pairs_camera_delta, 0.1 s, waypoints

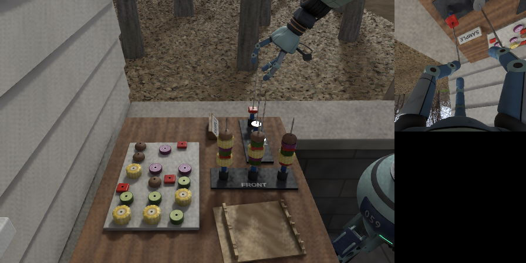R 228 -221 1029, -51 65 56, -75 -1 -66, 57, tips 0 -8 146, 55 32 147, -33 19 147. Base. Camera 656, -1 -82 -57

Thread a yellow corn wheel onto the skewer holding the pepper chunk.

position x=-77 y=+6 z=-35 rotation rx=-0.6 ry=+3.2 rz=+2.8 grip=-1 thumb thumb_x=+0 thumb_y=+1 thumb_z=+0 index index_x=-1 index_y=+0 index_z=+0 middle middle_x=+0 middle_y=+0 middle_z=+0 | base forward=+1 left=+0 turn_left=+0.0
